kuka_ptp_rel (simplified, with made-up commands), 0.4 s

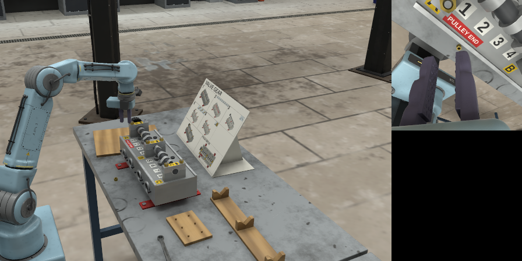R joints -44 25 -25 81 -16 90 116, 524 238 207, 0 0 -100, 83 -56 0, 20. Torso joints 439. Base. Camera 83 -1295 922, 39 81 -43, 90 -43 1

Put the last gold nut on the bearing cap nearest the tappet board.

PTP_REL {A1 5.50, A2 -5.79, A3 8.53, A4 15.88, A5 0.82, A6 -14.58, A7 -34.46}
